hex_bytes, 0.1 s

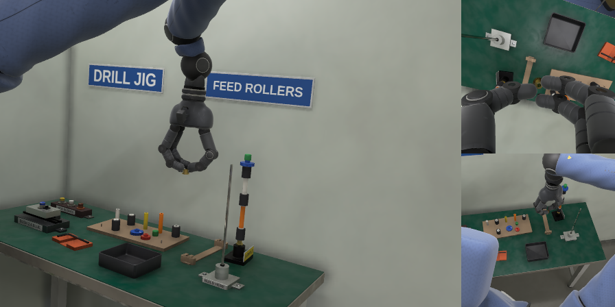R -92 203 1116, -1 100 1, -95 -1 32, 1, tips 0 -13 159, 15 13 161, -15 7 158. Camera 441, 1 13 99, 100 -9 0

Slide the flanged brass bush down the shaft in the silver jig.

85870D76F800800800FF48007E980E80080D80D800817813
